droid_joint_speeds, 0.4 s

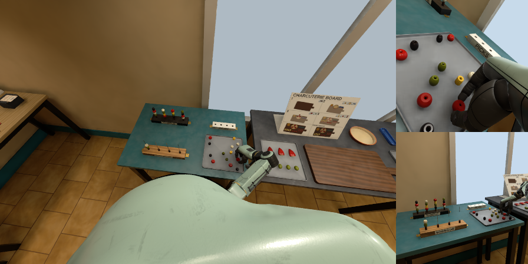R joints 70 16 73 37 -83 -69, 370 -415 30, 0 14 -99, 100 -2 0, 10, tips 19 36 149, 21 77 150, 8 52 90, -13 48 79. Torso joints 779. Base. Camera 97 -24 927, 53 -19 -83, -34 -94 0

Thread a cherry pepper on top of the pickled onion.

[-0.16, -0.18, 0.61, -0.04, -0.25, 0.39, 1.00, 0.003, 0.019, -0.004, 0.005, -0.017, -0.005, 0.000, -0.001, -0.013, 0.000, 0.000, -0.010, 0.000, 0.000, 0.000, 0.000]
